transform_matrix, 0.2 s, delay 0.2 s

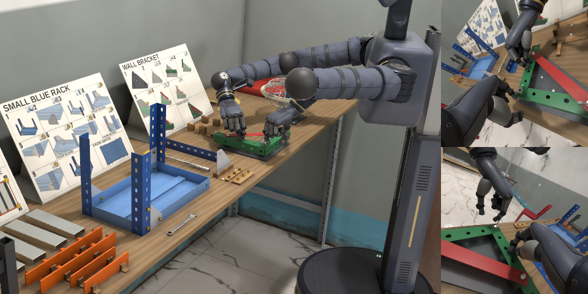R 528 70 858, -26 20 -94, -25 93 27, 0, tips 10 49 124, 23 47 122, 6 46 67, -10 42 60, -22 40 55. L 411 110 868, 3 1 -100, -95 -31 -4, 18, tips 15 -22 124, 16 -67 125, 7 -44 74, -10 -40 66, -21 -39 59. Base. Camera 464 2002 1638, 6 -92 -39, -99 -9 5
right matrix: -0.934 -0.247 -0.260 0.528 -0.302 0.932 0.202 0.070 0.193 0.267 -0.944 0.858; gripper: 0.000; thumb: 0.010 0.049 0.124; index: 0.023 0.047 0.122; middle: 0.006 0.046 0.067; ring: -0.010 0.042 0.060; little: -0.022 0.040 0.055
left matrix: 0.314 -0.949 0.033 0.411 -0.949 -0.314 0.014 0.110 -0.003 -0.036 -0.999 0.868; gripper: 0.018; thumb: 0.015 -0.022 0.124; index: 0.016 -0.067 0.125; middle: 0.007 -0.044 0.074; ring: -0.010 -0.040 0.066; little: -0.021 -0.039 0.059
base: 0.000 0.000 0.000

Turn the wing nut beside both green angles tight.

right matrix: -0.931 -0.249 -0.266 0.527 -0.304 0.933 0.191 0.071 0.201 0.259 -0.945 0.845; thumb: 0.011 0.044 0.125; middle: 0.006 0.044 0.067; little: -0.021 0.040 0.055
left matrix: 0.222 -0.975 0.033 0.443 -0.975 -0.221 0.013 0.088 -0.005 -0.035 -0.999 0.867; gripper: 0.020; index: 0.015 -0.071 0.125; ring: -0.010 -0.041 0.065
